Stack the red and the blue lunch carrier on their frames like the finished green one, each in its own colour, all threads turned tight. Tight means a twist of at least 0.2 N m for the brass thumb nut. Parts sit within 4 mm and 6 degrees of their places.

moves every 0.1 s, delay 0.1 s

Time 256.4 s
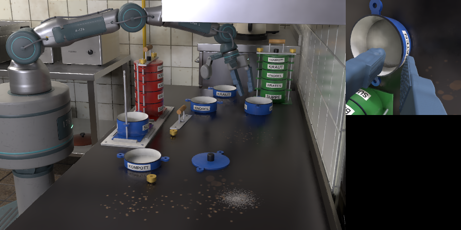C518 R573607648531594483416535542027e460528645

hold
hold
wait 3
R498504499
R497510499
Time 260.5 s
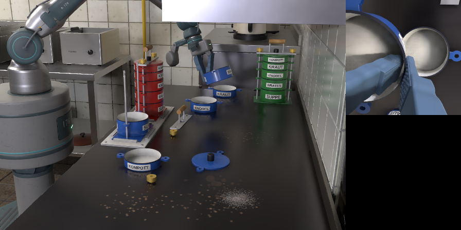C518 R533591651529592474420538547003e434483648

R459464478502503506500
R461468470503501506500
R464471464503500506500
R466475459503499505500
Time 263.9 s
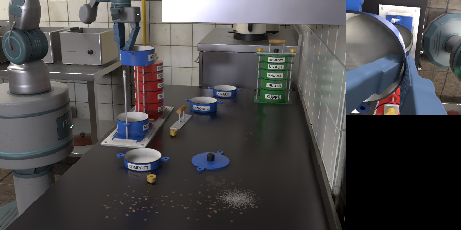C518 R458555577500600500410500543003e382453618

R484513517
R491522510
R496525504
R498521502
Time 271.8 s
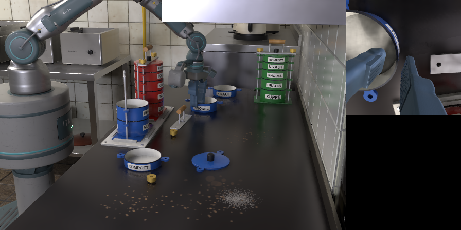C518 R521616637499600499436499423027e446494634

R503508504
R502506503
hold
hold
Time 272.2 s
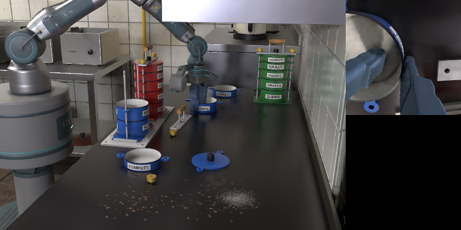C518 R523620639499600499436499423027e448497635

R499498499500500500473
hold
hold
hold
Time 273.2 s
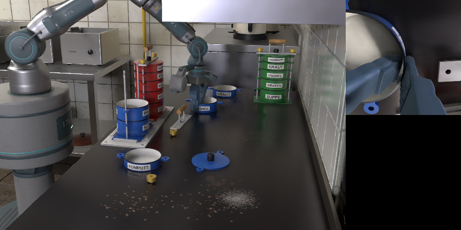C518 R523621639499600499436499423004e448498635

R497472491501501498500
R494469482501502496500
R491465471501505494500
R487463464501507493500
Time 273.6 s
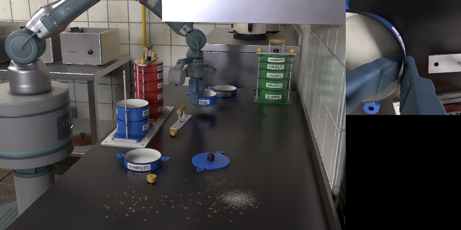C518 R522612635502600500435501424004e443491633

R483462459500509492500
R481462459499512492500
R479459463498516494500
R478456469498521497500
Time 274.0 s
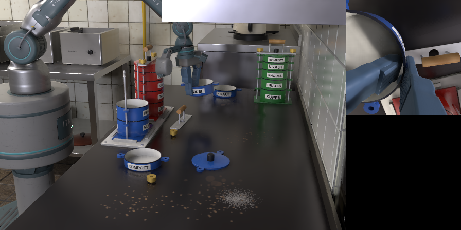C518 R516599622511599499428508431004e430476625

R477458477499526501500
R477462483500530504500
R476467487501532506500
R474469489502533506500
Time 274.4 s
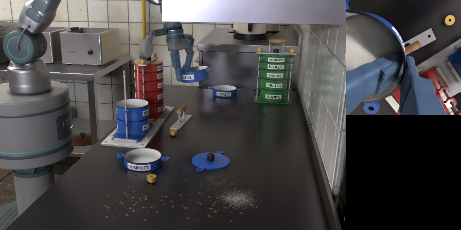C518 R506581609512599493408509462004e418467623

R471471489503533504500
R468471490504533503500
R465471490504532502500
R465472490504532502500
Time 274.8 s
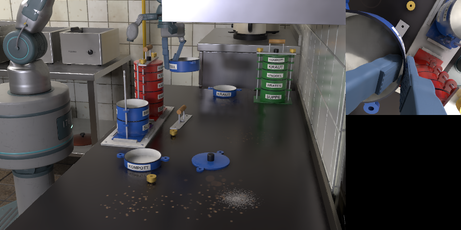C518 R495569605503600493400503509004e409462622

R466475490504530501500
R470477491503526501500
R477482493503520500500
R485487495502514500500
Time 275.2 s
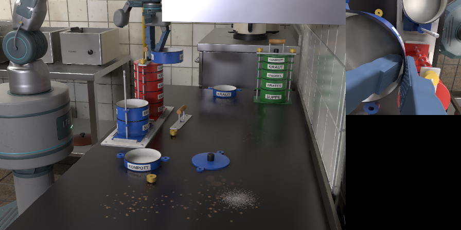C518 R481559601500600498413501549004e396456622

R492494498
hold
hold
hold
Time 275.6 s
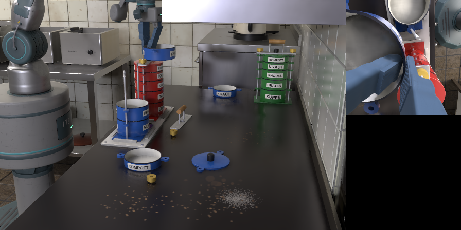C518 R477556600499600500420499560004e393455622

hold
hold
hold
R499498501
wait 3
R493498496
R486498492
R478498486
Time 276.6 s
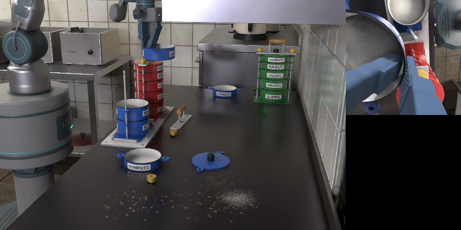C518 R476556600499600500420499560004e392455622

R472499483499501500500
R468499480
R466499479499500500500
R469500481
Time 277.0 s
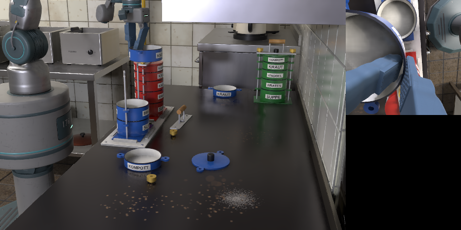C518 R464556592500600500420500560004e384453622

R473503484
R481511489
R488518493
R495521497
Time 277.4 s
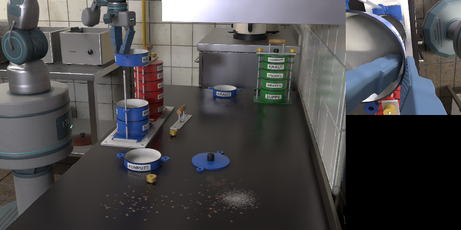C518 R454560586500600500420500560004e378452622

R498518499
R499513501
R499509501
R499507501
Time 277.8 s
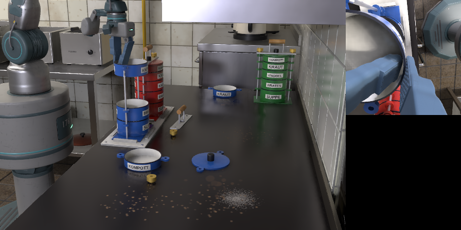C518 R454567585499600500420500560004e381452620

R499506500
R499503500
hold
hold
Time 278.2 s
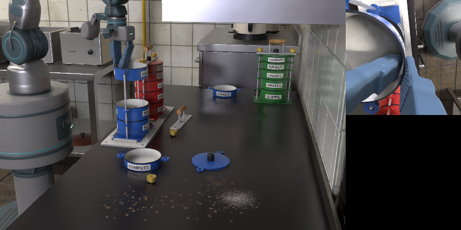C518 R454570585499600500420500560004e383453620

R500498501
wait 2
R499512500
R499526500
R499538501
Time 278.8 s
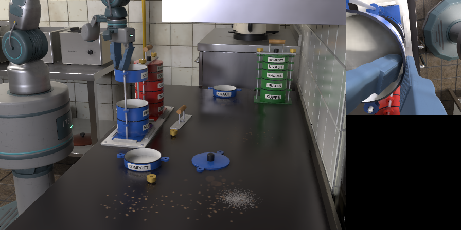C518 R454573585499600500420500560004e384453619

R499539501
R499534501
R499525500
R499515501
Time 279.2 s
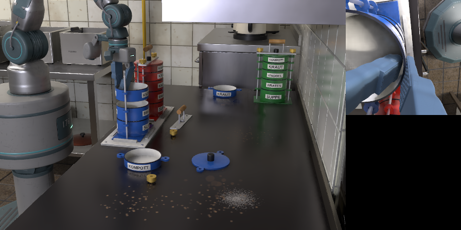C518 R454589586499600500420500560004e393456615

R499509501
R499503501
hold
hold
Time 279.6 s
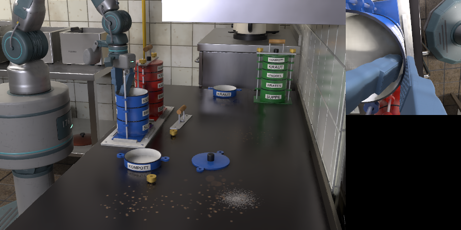C518 R454592586499600500420500560004e396457613

R499499500500500500512
hold
hold
hold
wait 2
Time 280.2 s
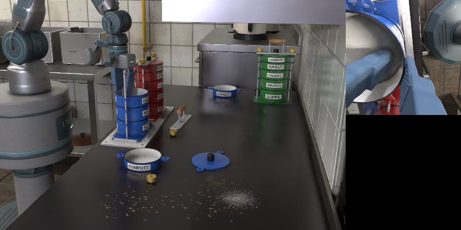C518 R454592586499600500420499560018e396458613

R498491502
R497481503500500500509
R498466503
R502456502499499500500
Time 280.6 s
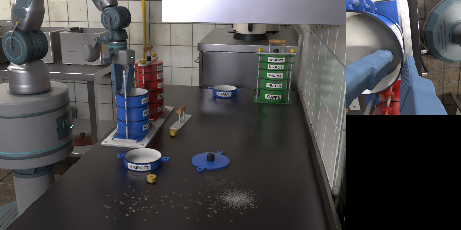C518 R453588586499600500420500560022e394456615

R509448505499496500500
R516447510499493500500
R523451517498490500500
R528458524498489500500
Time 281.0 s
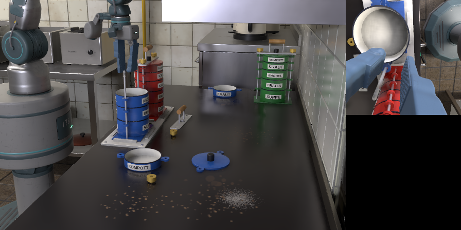C518 R458567589500600498416501554027e384453620

R534472533498487500500
R539485539498487500500
R541496542498486500500
R540502543498487499500
